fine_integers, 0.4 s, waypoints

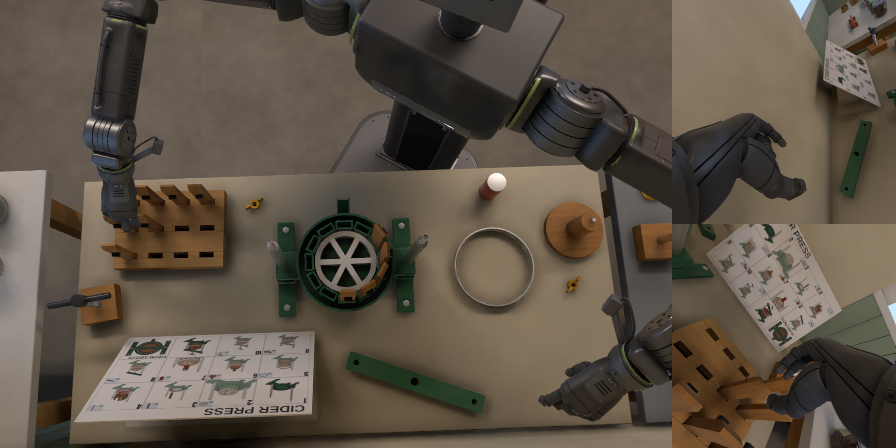R 526 -415 916, 13 -17 -98, 81 59 0, 27, tips 13 20 104, 20 59 105, 5 60 105, -8 33 55, -18 33 50. L 432 399 1142, 10 -4 -99, -93 34 -11, 32, tips 13 -9 104, 13 -70 106, 5 -36 62, -9 -34 56, -18 -32 50. Base. Camera 550 77 2048, -18 -11 -98, -50 87 0
52616,-41457,91636,13357,26263,-1421,2726,1254,1968,10391,1994,5928,10526,503,5981,10518,-845,3340,5548,-1774,3281,4999,43204,39877,114179,-17676,25224,-1402,3164,1292,-889,10447,1298,-6989,10555,547,-3639,6226,-851,-3367,5565,-1804,-3248,5032,0,0,0

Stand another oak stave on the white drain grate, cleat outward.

52582,-41351,86166,13487,26174,-1471,2707,1264,1954,10393,1993,5945,10529,520,5911,10526,-855,3349,5482,-1820,3282,4965,43174,39883,114185,-17676,25228,-1405,3209,1292,-869,10458,1299,-6985,10558,549,-3661,6172,-857,-3389,5541,-1780,-3250,4997,1,-1,1
